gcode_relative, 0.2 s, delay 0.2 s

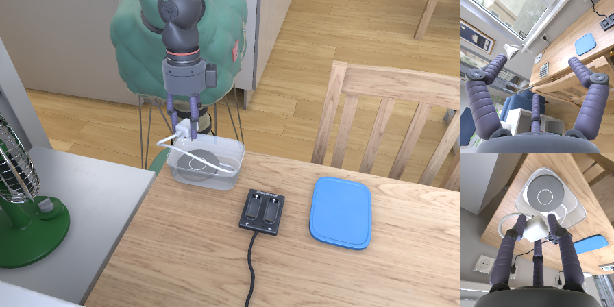R 173 -417 130, 5 -16 -99, 27 95 -15, 42. L 525 21 361, 29 -96 -7, -89 -24 -38, 102. Camera 417 -962 631, -19 69 -70, 96 27 0

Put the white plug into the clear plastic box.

T1 G91 G1 X1.7 Y0.3 Z-1.3 A-0.1 B0.1 C-0.4 S1.8
T2 G91 G1 X0.3 Y-0.3 Z-0.1
